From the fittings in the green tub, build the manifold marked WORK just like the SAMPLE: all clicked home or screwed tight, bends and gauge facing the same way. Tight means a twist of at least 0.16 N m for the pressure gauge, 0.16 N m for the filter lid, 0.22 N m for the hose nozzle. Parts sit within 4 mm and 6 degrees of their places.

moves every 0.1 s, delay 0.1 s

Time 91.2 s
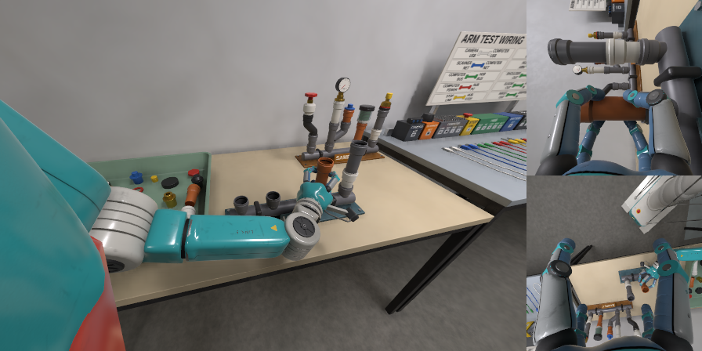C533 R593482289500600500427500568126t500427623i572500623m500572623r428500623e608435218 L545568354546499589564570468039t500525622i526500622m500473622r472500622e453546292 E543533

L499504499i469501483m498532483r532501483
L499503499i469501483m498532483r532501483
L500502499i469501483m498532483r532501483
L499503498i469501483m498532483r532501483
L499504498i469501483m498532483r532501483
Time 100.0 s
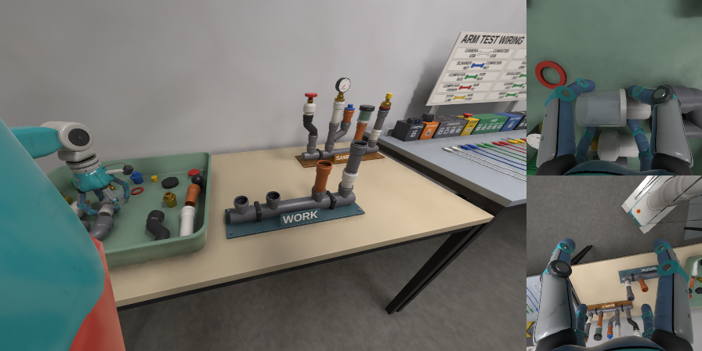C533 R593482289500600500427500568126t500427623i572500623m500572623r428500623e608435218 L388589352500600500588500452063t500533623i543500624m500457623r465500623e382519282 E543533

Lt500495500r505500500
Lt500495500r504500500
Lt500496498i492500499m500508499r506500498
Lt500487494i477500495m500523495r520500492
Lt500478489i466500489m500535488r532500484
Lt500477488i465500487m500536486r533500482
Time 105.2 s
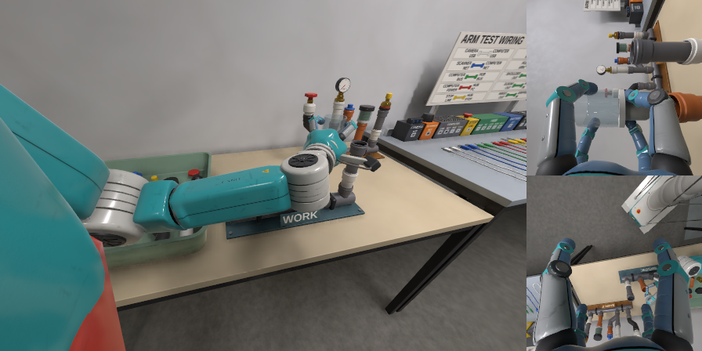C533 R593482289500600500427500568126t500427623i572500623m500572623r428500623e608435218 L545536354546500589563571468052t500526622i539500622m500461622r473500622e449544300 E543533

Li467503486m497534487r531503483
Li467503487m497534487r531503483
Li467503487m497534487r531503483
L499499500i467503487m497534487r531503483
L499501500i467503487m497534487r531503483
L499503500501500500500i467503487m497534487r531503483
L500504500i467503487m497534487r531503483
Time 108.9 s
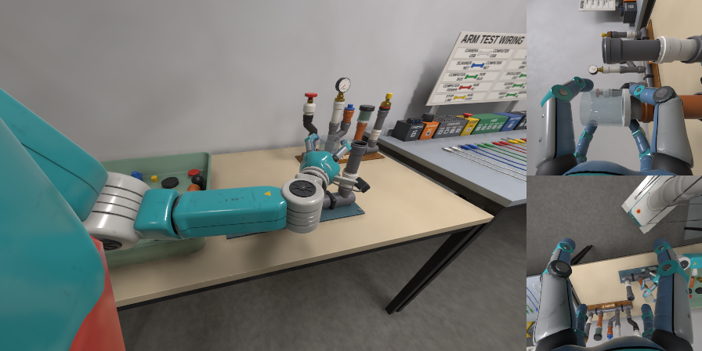C533 R593482289500600500427500568126t500427623i572500623m500572623r428500623e608435218 L545548354546499589563571469081t500544623i550500623m500449623r458500623e448544299 E543533

Li496500500m500503500
Li494500500m500507500
hold
L500495500
L500488500
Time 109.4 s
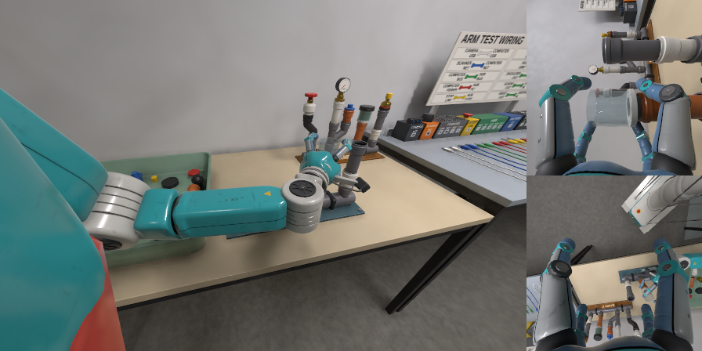C533 R593482289500600500427500568126t500427623i572500623m500572623r428500623e608435218 L545548354546499589563571469082t500547623i548500623m500452623r453500623e448544299 E543533

L500483499
L499482499
L499486500
hold
hold
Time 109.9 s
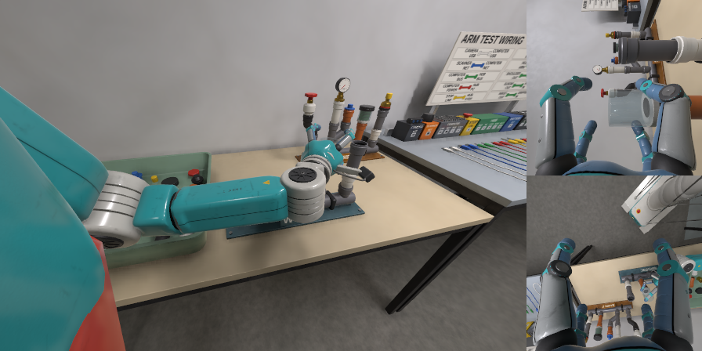C533 R593482289500600500427500568126t500427623i572500623m500572623r428500623e608435218 L545541355546499589563571469081t500547623i547500623m500453623r453500623e448544299 E543533

L499498499
hold
Lt500492500i491500500m500509500r509500500
L500498499t500497500i494500500m500506500r505500500
Lt500484498i476500496m500523496r523500496
Lt500500501i495500500m500505500r500500501
Lt500499500r502500500
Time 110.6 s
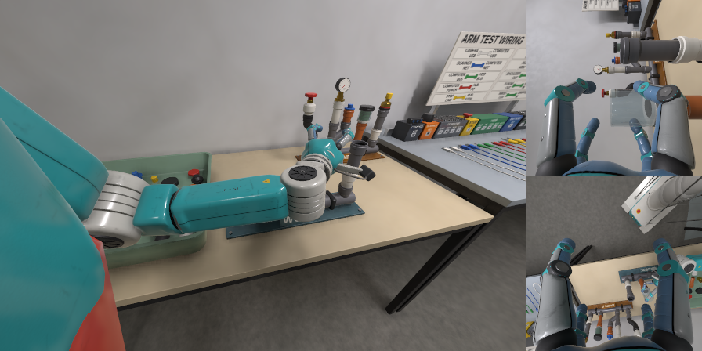C533 R593482289500600500427500568126t500427623i572500623m500572623r428500623e608435218 L545541354546499589563571469066t500542623i538500622m500462622r460500623e448544299 E543533

L499498499t500483496i485500495m500516495r523500494
Lt500469489i464500482m500536482r542500481
L499499499t500462483i458500473m500542473r549500471
L500501499t500467487i478500487m500522487r543500477
L500502499t500473491i501500504m500498504r536500485
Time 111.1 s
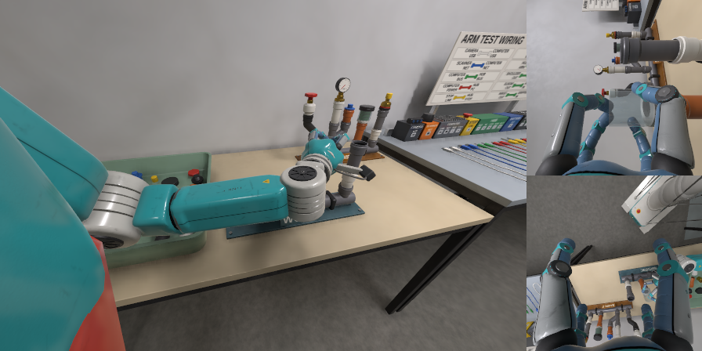C533 R593482289500600500427500568126t500427623i572500623m500572623r428500623e608435218 L545541354546499589563571469032t500540622i506500610m500494610r463500622e448544299 E543533

L500502499t500481495i509500508m500491508r527500491
L499503499t500487498i516500509m500484509r518500496
L499504499t500491499i517500507m500483507r513500498
L499505500t500493499i515500504m500485504r510500498
L500507499t500496500i511500503m500489503r508500499
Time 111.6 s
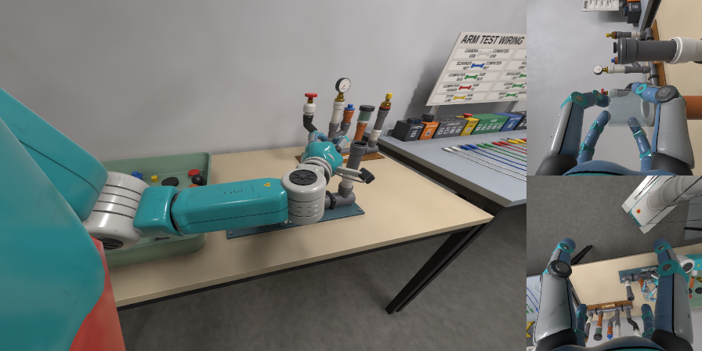C533 R593482289500600500427500568126t500427623i572500623m500572623r428500623e608435218 L545542354546498589563571469048t500540623i522500620m500479620r461500623e449544299 E543533

L500508499499500500500i507500501m500492501r507500498
L500510499t500493499i499500500m500501500r512500498
L500511499t500488497i491500497m500509497r519500495
L500500501500500500500t500484496i486500495m500515495r524500493
L500499500499500501500t500485496m500511496r523500493
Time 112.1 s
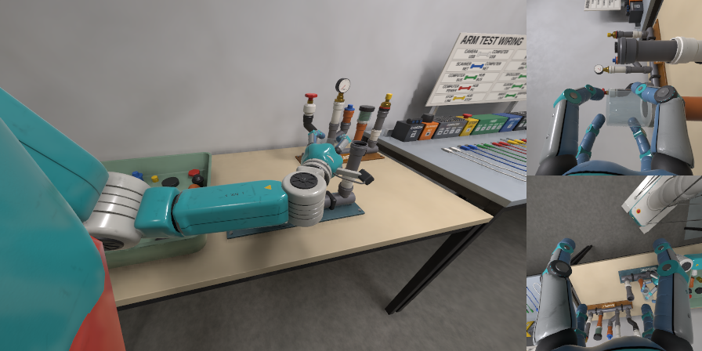C533 R593482289500600500427500568126t500427623i572500623m500572623r428500623e609435219 L545543355545496589564571470052t500539623i526500621m500474621r461500623e449545299 E543533

Li495500498m500505498
hold
hold
R500499500
L500501499499500500500t500486497i502500501m500498501r521500494
L500500499t500492498i509500503m500491503r513500497
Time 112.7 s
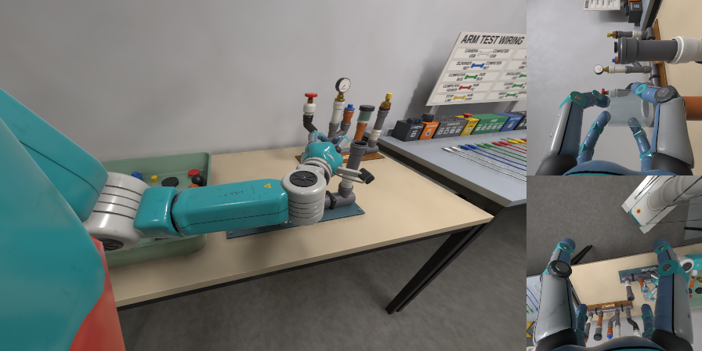C533 R594482289500600500427500568126t500427623i572500623m500572623r428500623e608435218 L545542354545497589564571470043t500539623i517500618m500483617r461500623e449545299 E543533

L500500499499500501500t500495499i513500504m500487504r509500498
L500500499t500496500i512500504m500488504r507500499
Lt500493499i505500501m500495501r511500498
Lt500488498i494500498m500506498r518500496
Lt500482495i484500494m500516494r527500492
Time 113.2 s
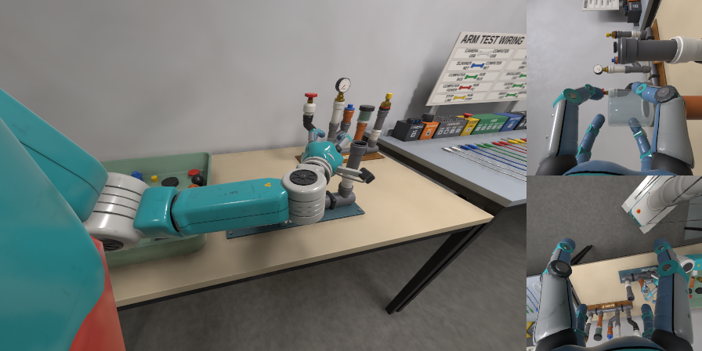C533 R594482289500600500427500568126t500427623i572500623m500572623r428500623e608435218 L545542354545498589563571470055t500540623i528500621m500472621r460500623e449545299 E543533

Lt500483496r525500493
Lt500493499i499500500m500501500r511500498
Lt500501500i511500504m500489504r499500500
Lt500502500i514500504m500486504r498500500
L499500498t500503500i511500502m500489502r497500500
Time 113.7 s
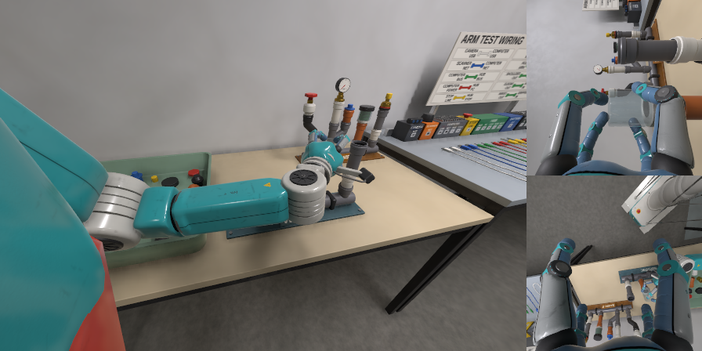C533 R594482289500600500427500568126t500427623i572500623m500572623r428500623e608435218 L545542354545498589563571470052t500541623i525500620m500475620r459500623e449545299 E543533

Lt500504500i508500501m500492501r496500500
L499500497t500510500i517500502m500482502r490500500
R499498499 L495498490t500519499i525500502m500475502r480500499
L489498479t500514500i523500501m500477501r485500500
L486498478496500501500t500506500i515500500m500485500r493500500
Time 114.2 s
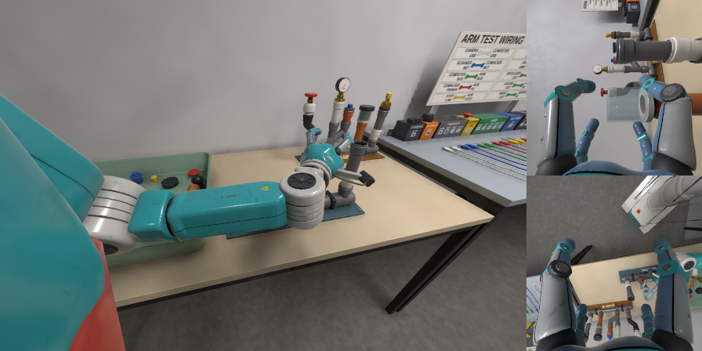C533 R593482289500600500427500568126t500427623i572500623m500572623r428500623e608435218 L544543351545498589563571469089t500556623i547500623m500453623r445500623e448545297 E543533

L486497485490499504500
L484497493486499506500i503500500
L480498498484499507500t500499500i502500500r501500500e488499501
L475499502483499508500m500499500
L472499504483500508500
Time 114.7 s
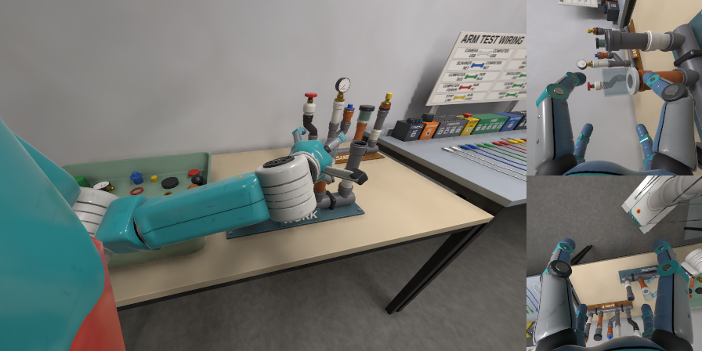C533 R593482289500600500427500568126t500427623i572500623m500572623r428500623e608435218 L534543346543522587557568454101t500558623i557500623m500443623r442500623e441547292 E543533

L468499504483500508500
L465499504483499508500
L462500504483499508500e480494509
L459500504483500508500e477492511
L456501503483500508500e474491509
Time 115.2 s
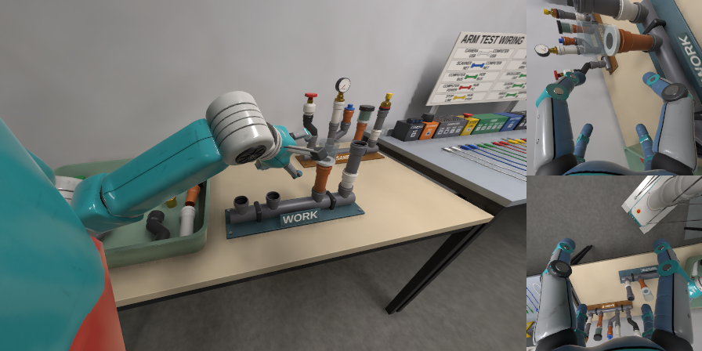C533 R593482289500600500427500568126t500427623i572500623m500572623r428500623e608435218 L513545348537558573547556432102t500558623i558500623m500443623r442500623e429543297 E543533

L454501503483500508500e473489507
L451502502483500508500e470488505
L449502501483500508500e468487502
L447503499484500508500e467486499
L447503498485500507500e466485495
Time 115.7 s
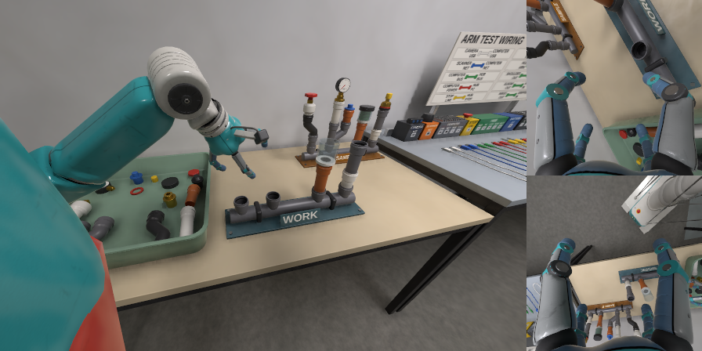C533 R593482289500600500427500568126t500427623i572500623m500572623r428500623e608435218 L489547348528580553540541418102t500558623i558500623m500443623r442500623e416539299 E543533

L448504496486500507500
L448504495487500507500
L448505494488500506500
L448506492489501506500
L449507491490501506500
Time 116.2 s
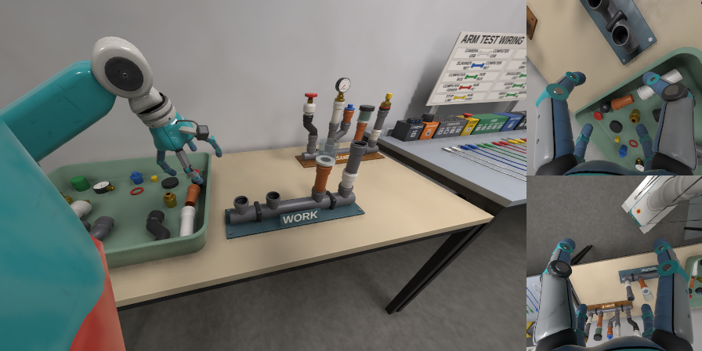C533 R593482289500600500427500568126t500427623i572500623m500572623r428500623e608435218 L461550345518593532536524410102t500558623i558500623m500443623r442500623e397530293 E543533

L449507490490500506500
L449507488491500505500
L450508486492501505500
L451509485493501505500
L451510484493501505500
